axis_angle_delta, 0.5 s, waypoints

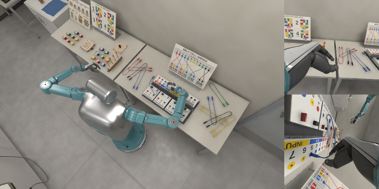R 534 -379 957, 77 23 -59, -26 96 4, 10, tips 15 29 124, 15 64 125, 7 44 74. L 377 323 1061, 6 -70 -71, -100 -9 0, 9, tips 15 -29 125, 15 -64 126, 6 -44 75. Base. Camera -159 -583 2387, 31 27 -91, 41 -90 -13

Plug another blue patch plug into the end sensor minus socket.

right position: 0.7 2.3 3.2; rotation: 0.35 0.87 -0.35 29.5; gripper: 0.7; thumb: 0.0 0.1 0.0; index: 0.0 -0.1 0.0; middle: 0.0 0.0 0.1
left position: 0.0 0.0 0.0; gripper: 0.9; thumb: 0.0 0.0 0.0; index: 0.0 0.0 0.0; middle: 0.0 0.0 0.0
